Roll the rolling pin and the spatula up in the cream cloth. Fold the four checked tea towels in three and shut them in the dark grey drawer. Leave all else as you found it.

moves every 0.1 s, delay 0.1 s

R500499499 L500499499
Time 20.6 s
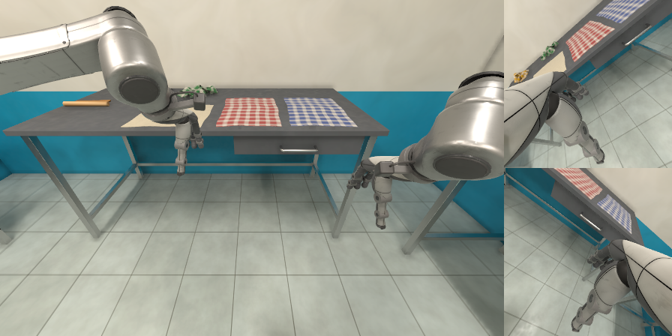C535 R565580335500600500502500600104t509490633i525612635m507613635r489613631e644554284 L464562357500600500498500400104t509510633i525388635m506387635r489387631e380519305 E501534

E509499
E531495
E563491
E596486
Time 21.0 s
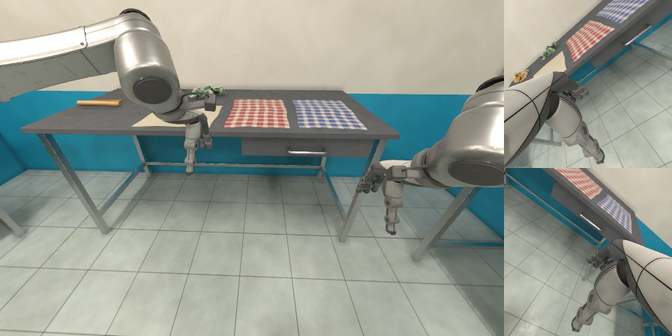C534 R572580330500600500509500600104t509490633i525612635m507613635r489613631e647554274 L473562359500600500491500400104t509510633i525388635m506387635r489387631e385519314 E505534

E624482
E640479
E645478
E636480
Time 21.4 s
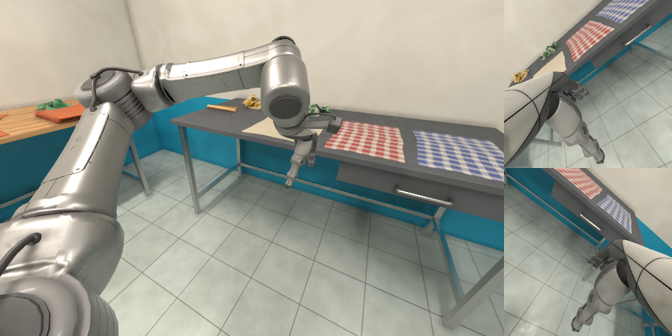C530 R613581281500600500557500582104t509490633i525612635m507613635r489613631e650556194 L541564355500600500443500418104t509510633i525388635m506387635r489387631e443521359 E535529

E615483
E583488
hold
hold
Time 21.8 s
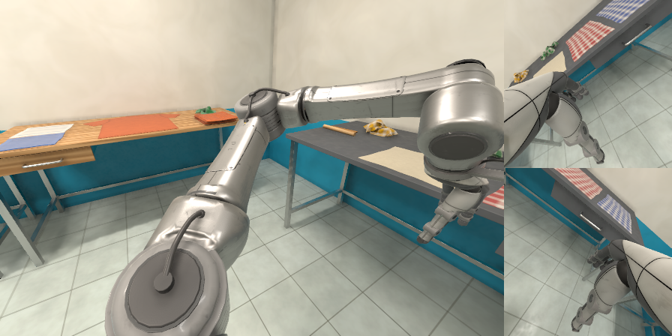C526 R624583223500600500589500546104t509490633i525612635m507613635r489613631e617558129 L595565322500600500411500454104t509510633i525388635m506387635r489387631e510522371 E562525

hold
hold
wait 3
E498499
E487499
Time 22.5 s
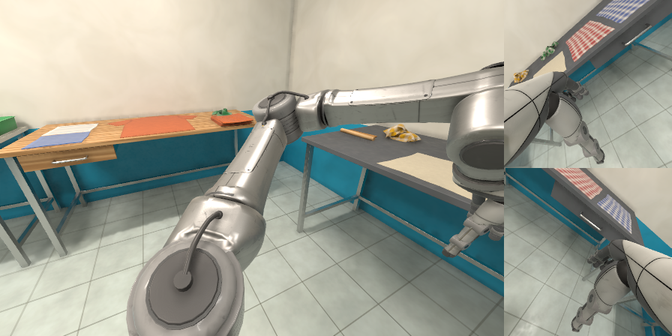C526 R624583217500600500590500543104t509490633i525612635m507613635r489613631e613558124 L599565318500600500409500458104t509510633i525388635m506387635r489387631e516522370 E565525

E466500
E440500
E413500
E388500
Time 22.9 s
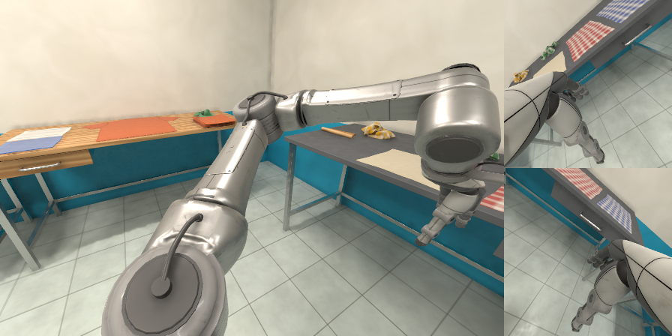C525 R624583232500600500585500553104t509490633i525612635m507613635r489613631e624558138 L587565328500600500415500447104t509510633i525388635m506387635r489387631e499522371 E558525

E366500
E348500
E334500
E326500
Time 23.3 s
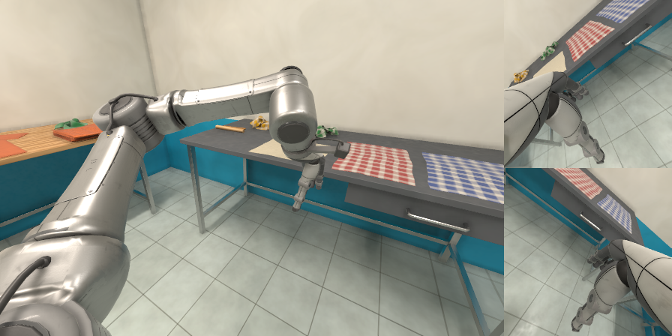C526 R605583294500600500546500589104t509490633i525612635m507613635r489613631e653558213 L524565359500600500454500411104t509510633i525388635m506387635r489387631e426522350 E527525

E323500
E325500
E333500
E345500
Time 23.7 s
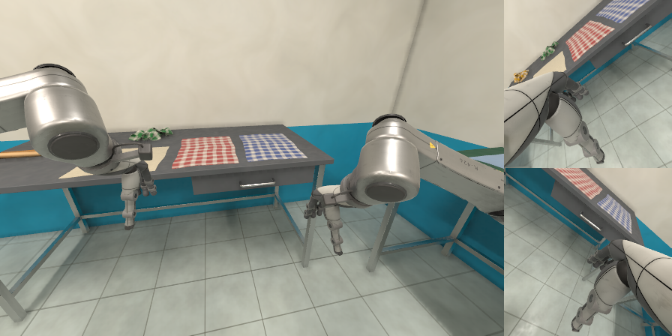C526 R531583348500600500473500596104t509490633i525612635m507613635r489613631e622558322 L428565339500600500527500404104t509510633i525388635m506387635r489387631e363522266 E484525

E362500
E383500
E408500
E435500
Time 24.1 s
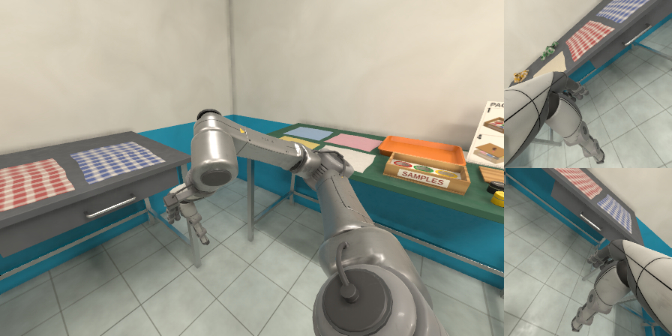C525 R455583343500600500421500562104t509490633i525612635m507613635r489613631e543558375 L377565275500600500579500438104t509510633i525388635m506387635r489387631e367522177 E448525

hold
hold
hold
hold
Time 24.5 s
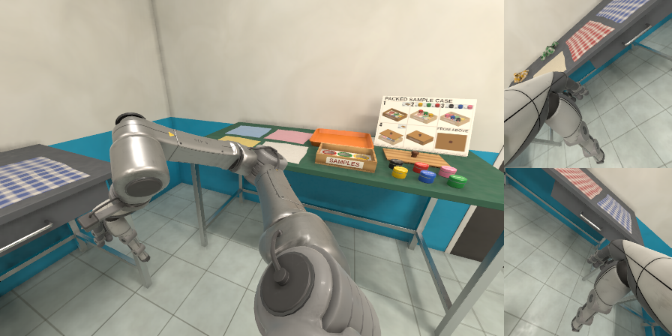C525 R431583330500600500410500543104t509490633i525612635m507613635r489613631e510558381 L370565247500600500590500457104t509510633i525388635m506387635r489387631e382522149 E435525

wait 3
E502501
E518506
E545516
E579528
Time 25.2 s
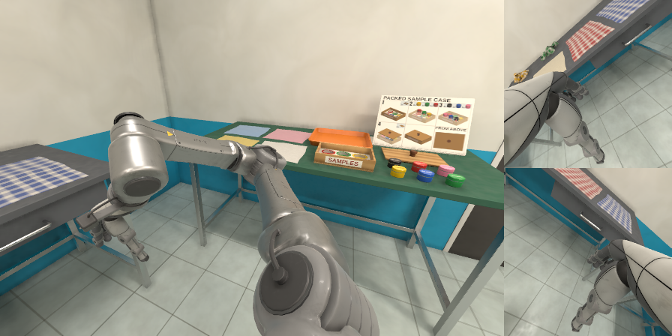C526 R432583331500600500410500544104t509490633i525612635m507613635r489613631e512558381 L370565248500600500590500456104t509510633i525388635m506387635r489387631e381522151 E436525

E610539
E633547
E644551
E643551
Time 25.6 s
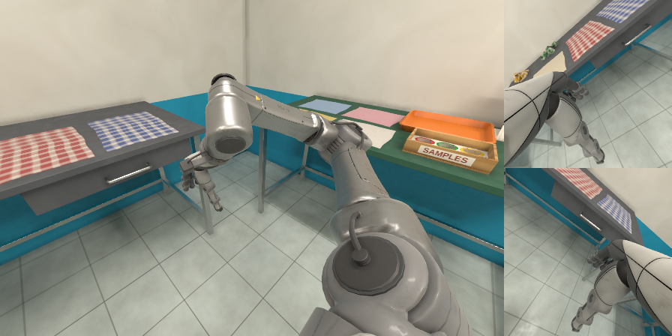C534 R478580351500600500435500576104t509490633i525612635m507613635r489613631e571555365 L389562300500600500565500424104t509510633i525388635m506387635r489387631e360519206 E459534

E630546
E605537
E571525
hold
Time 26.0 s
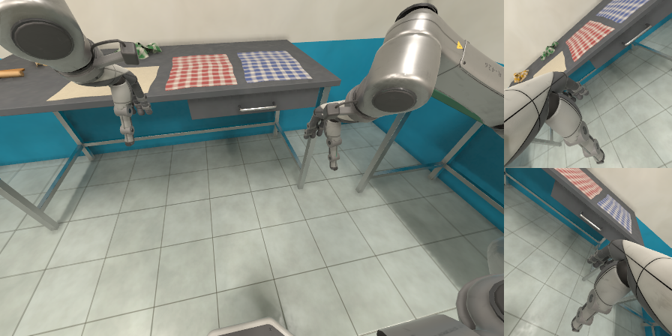C546 R548576346500600500486500599104t509490633i525612635m507613635r489613631e634551307 L445558351500600500514500401104t509510633i525388635m506387635r489387631e370515288 E492545

hold
hold
hold
hold
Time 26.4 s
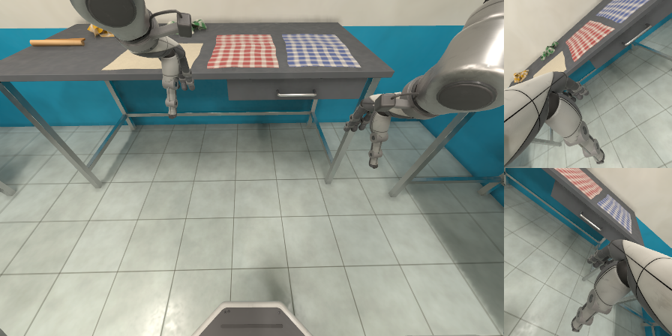C549 R562575340500600500499500600104t509490633i525612635m507613635r489613631e642550290 L461557358500600500501500400104t509510633i525388635m506387635r489387631e378514305 E500548

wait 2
R499498499 L499499499
R499495499e499497501 L499496499e500497501
R500491499e500493501 L499491499e500493501
R500487499e500489500 L500487499e501489501
R500484499e499486501 L500484499e501485501
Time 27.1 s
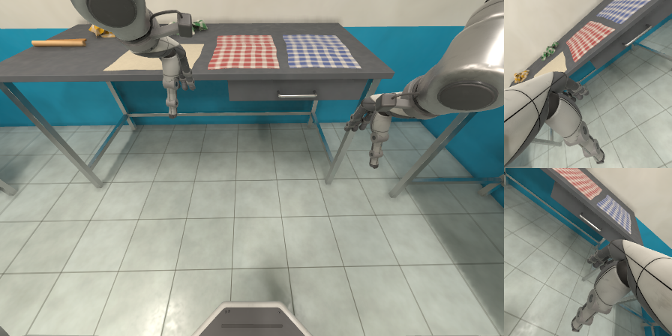C549 R563575339500600500499500600104t509490633i525612635m507613635r489613631e642550290 L461557358500600500501500400104t509510633i525388635m506387635r489387631e378514305 E500548

R499480499e499482501 L500480499e501481501
R499476499e499479502 L500476499e501479501
R500474499e499478502 L499474499e501479501
R500474499e499478501 L499474499e501479501
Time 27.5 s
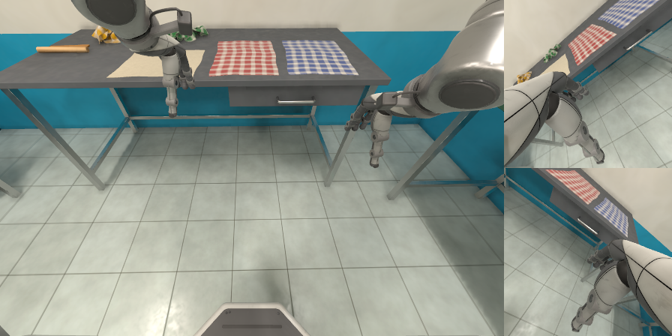C549 R562574339500600500499500600104t509490633i525612635m507613635r489613631e642549290 L461557358500600500501500400104t509510633i525388635m506387635r489387631e378514305 E500548

R499477499e499479501 L500477499e501479501
R499479499e499481501 L500479499e501481501
R500481499e500483501 L500481499e500482501
R500480499e500482501 L499480499e500482501
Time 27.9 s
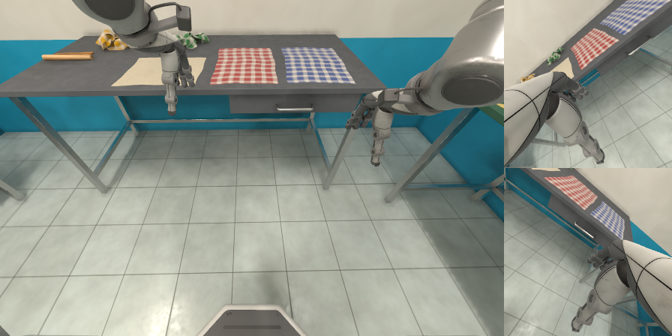C549 R562573339500600500499500600104t509490633i525612635m507613635r489613631e642549290 L461555358500600500501500400104t509510633i525388635m506387635r489387631e378513305 E500548

R500480499e500481501 L499480499e500481501
R499479499e499480501 L500478498e501480501
R499479499e499481501 L500479498e501481501
R500479499e499482501 L500480499e501482501
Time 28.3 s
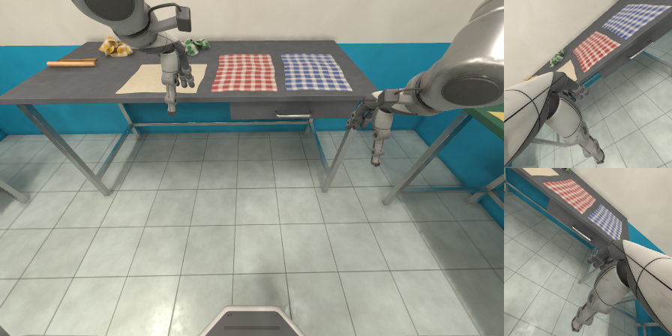C549 R562573339500600500499500600104t509490633i525612635m507613635r489613631e642549290 L461556358500600500501500400104t509510633i525388635m506387635r489387631e378513305 E500548

R500482499e500484501 L499482499e500484502
R500480499e500482501 L499480499e500482502
R499477499e499479501 L500478499e501479501
R499478499e499480501 L500478499e501480501
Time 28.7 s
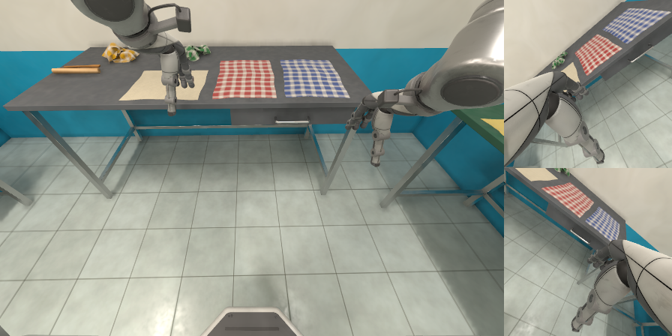C549 R563574339500600500499500600104t509490633i525612635m507613635r489613631e642549290 L461556358500600500501500400104t509510633i525388635m506387635r489387631e378514305 E500548

R500480499e500482501 L500479499e501481501
R500480499e500482501 L499480499e500482501
R500479499e499481501 L499479499e500481501
R499478499e499480501 L499478499e501480501
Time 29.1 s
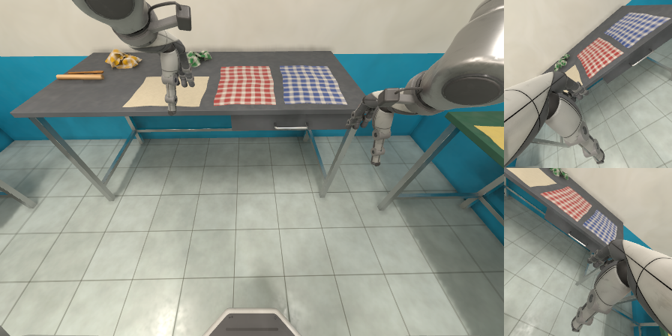C549 R563573339500600500499500600104t509490633i525612635m507613635r489613631e642549290 L461555358500600500501500400104t509510633i525388635m506387635r489387631e378513305 E500548

R499479498e499481501 L500479498e501481501
R500481498e499483501 L500481498e501483501
R500482499e499484501 L500482499e501484502
R500481499e499483501 L499482499e500483502
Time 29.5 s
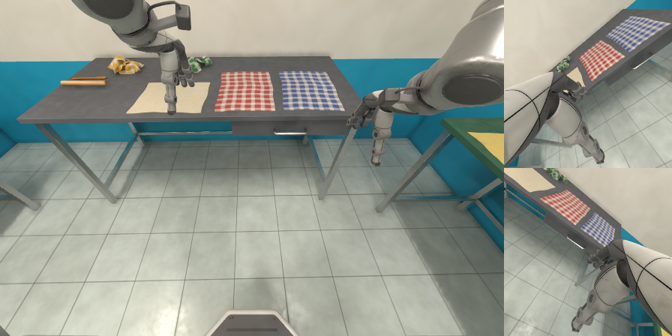C549 R563573339500600500499500600104t509490633i525612635m507613635r489613631e642548290 L461555358500600500501500400104t509510633i525388635m506387635r489387631e378513305 E500548

R499478499e499480501 L499479499e500480501
R499478499e499479501 L500477499e501479501
R499479499e499481501 L500479499e501481501
R500481499e499483501 L500482499e501483501
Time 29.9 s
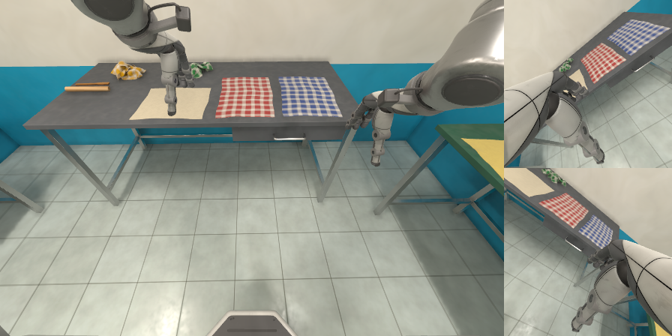C549 R562573339500600500499500600104t509490633i525612635m507613635r489613631e642549290 L461555358500600500501500400104t509510633i525388635m506387635r489387631e378513305 E500548

R500482499e499485501 L499482499e500484501
R500482499e500484501 L499482499e500483502
R499483498e500483500 L499483498e500482502
R499487498e500485500 L500487498e500485502
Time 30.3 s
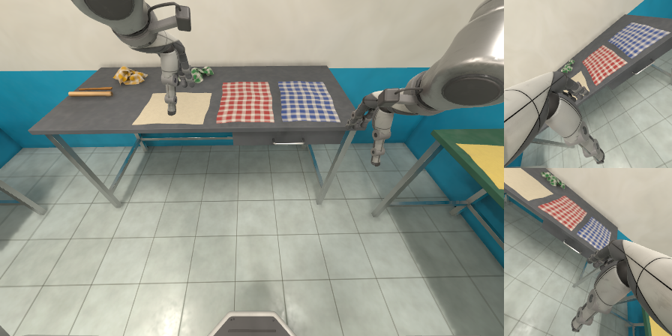C549 R563574339500600500499500600104t509490633i525612635m507613635r489613631e642549290 L461556358500600500501500400104t509510633i525388635m506387635r489387631e378514305 E500548

R500491499e500491500 L500491499e501491502
R500495499 L500495499
hold
hold
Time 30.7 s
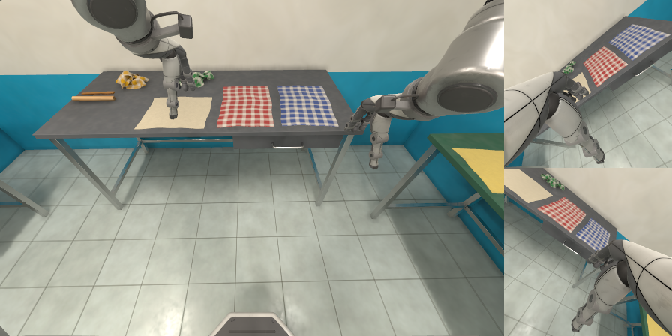C549 R563575339500600500499500600104t509490633i525612635m507613635r489613631e642550290 L461558358500600500501500400104t509510633i525388635m506387635r489387631e378514305 E500548

hold
hold
B502502500
B505505500
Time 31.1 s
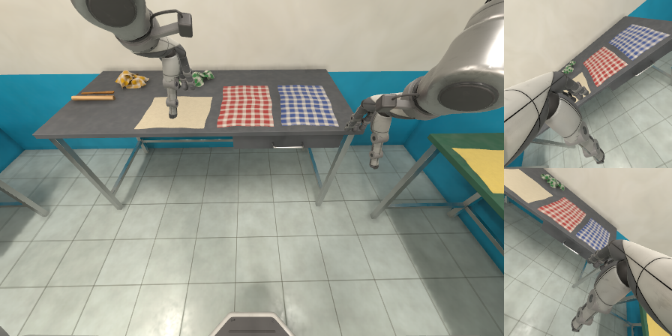C549 R562575339500600500499500600104t509490633i525612635m507613635r489613631e642550290 L461557358500600500501500400104t509510633i525388635m506387635r489387631e378514305 E500548

B510510500
B515515500
B520519500
B524523500
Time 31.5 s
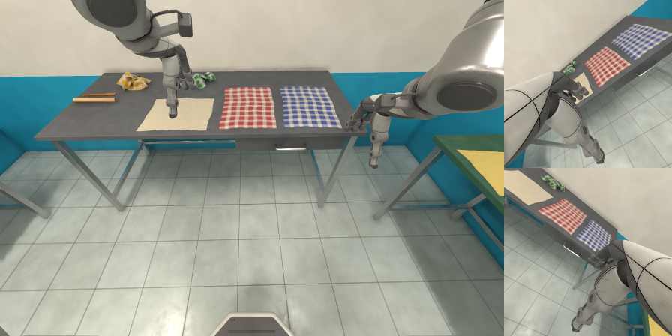C548 R562575340500600500499500600104t509490633i525612635m507613635r489613631e643550289 L461557359500600500501500400104t509510633i525388635m506387635r489387631e378514305 E500548

B528528500
B532532500
B536536500
B539539500
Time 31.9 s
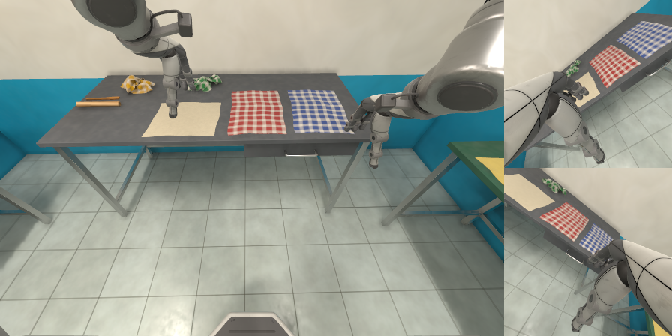C548 R562575340500600500499500600104t509490633i525612635m507613635r489613631e644550288 L461557359500600500501500400104t509510633i525388635m506387635r489387631e379514304 E500548

B542542499
B545544499
B547547500
B549548500
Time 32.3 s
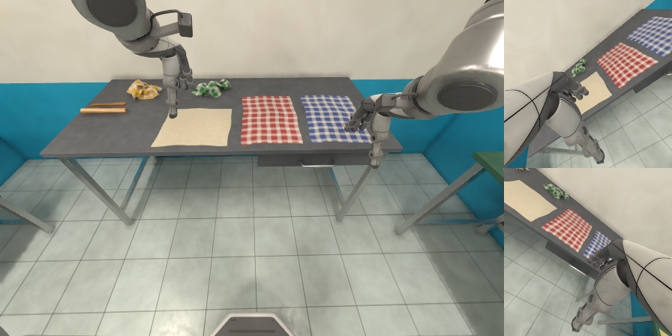C549 R562575339500600500499500600104t509490633i525612635m507613635r489613631e645550287 L461557358500600500501500400104t509510633i525388635m506387635r489387631e380514303 E500548

B550550500
B551551500
B552552500
B552551500
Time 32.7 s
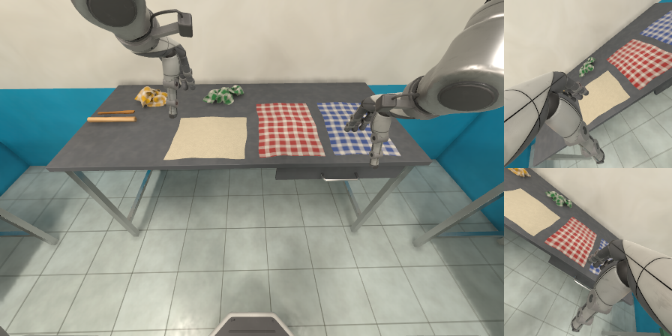C549 R563575339500600500499500600104t509490633i525612635m507613635r489613631e645550287 L461557358500600500501500400104t509510633i525388635m506387635r489387631e381514302 E500548

B552551500
B551550500
B549549499
L500499498 B548547499
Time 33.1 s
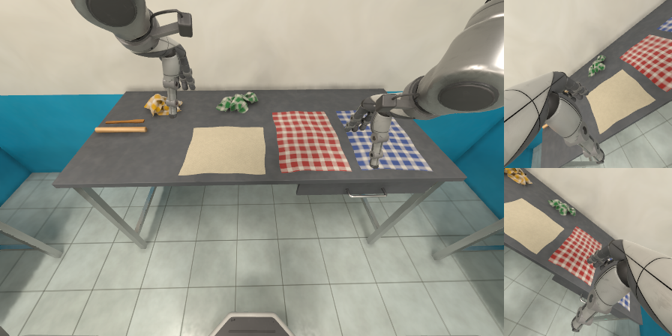C549 R563575339500600500499500600104t509490633i525612635m507613635r489613631e645550287 L461557358500600500501500400104t509510633i525388635m506387635r489387631e381514302 E500548

B546545500
B543543500
B540540500
B537536500
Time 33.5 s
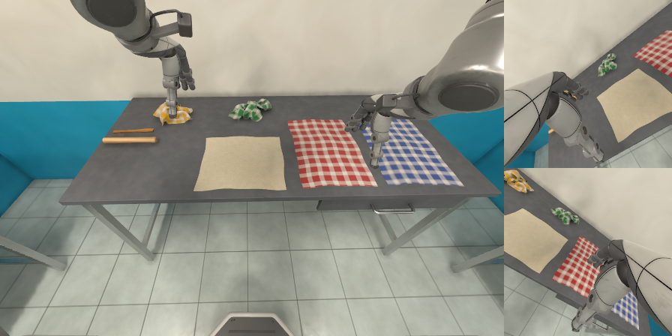C549 R563575339500600500499500600104t509490633i525612635m507613635r489613631e645550287 L461557358500600500501500400104t509510633i525388635m506387635r489387631e380514302 E500548

B533533500
B529530500
B525525500
B521520500
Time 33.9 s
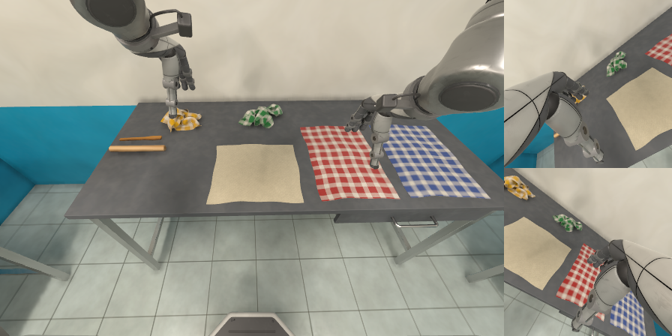C549 R563575339500600500499500600104t509490633i525612635m507613635r489613631e644550288 L461557358500600500501500400104t509510633i525388635m506387635r489387631e380514303 E500548

B517516500
B512512500
B507507500
hold
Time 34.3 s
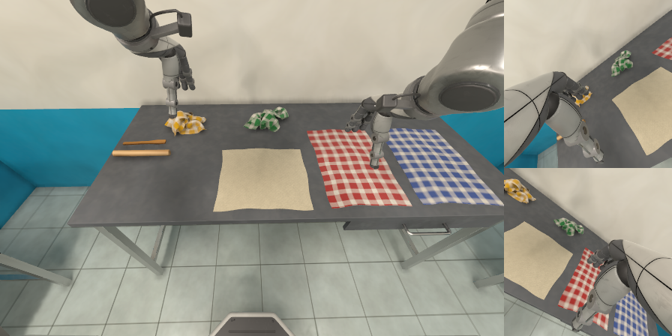C549 R563575339500600500499500600104t509490633i525612635m507613635r489613631e643550288 L461557358500600500501500400104t509510633i525388635m506387635r489387631e379514304 E500548

hold
hold
hold
hold
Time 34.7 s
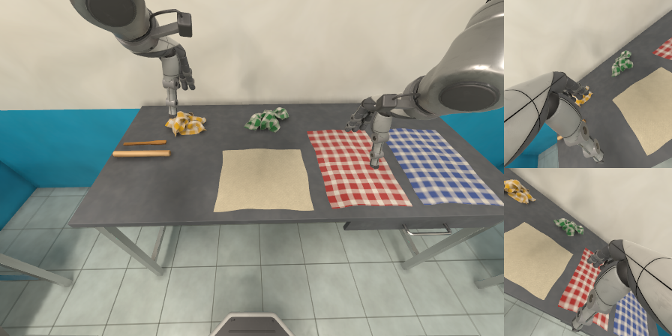C548 R562575339500600500499500600104t509490633i525612635m507613635r489613631e642550290 L461557358500600500501500400104t509510633i525388635m506387635r489387631e378514305 E500548

hold
hold
hold
hold
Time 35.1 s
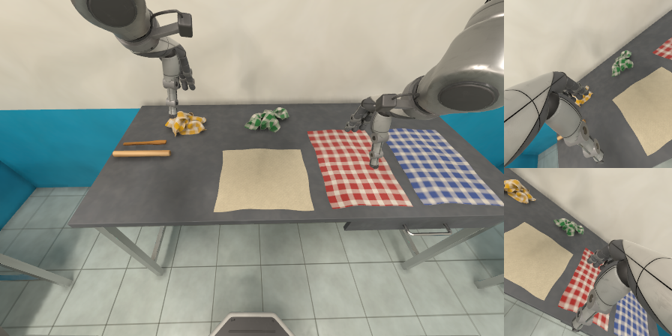C549 R563575339500600500499500600104t509490633i525612635m507613635r489613631e642550289 L461557358500600500501500400104t509510633i525388635m506387635r489387631e378514305 E500548

hold
B501501500
B508503500
B518507501
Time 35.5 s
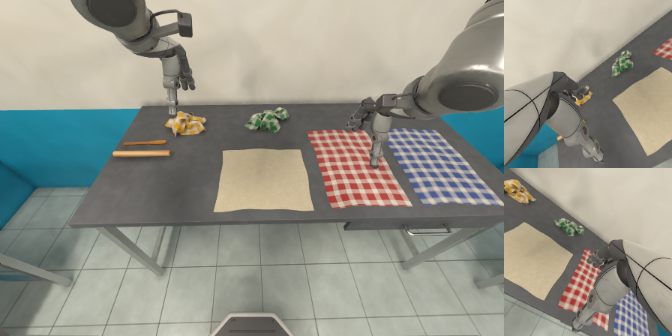C548 R562575339500600500499500600104t509490633i525612635m507613635r489613631e642550290 L461557358500600500501500400104t509510633i525388635m506387635r489387631e378514305 E500548

B529511501
B538514502
B545517502
B548519502
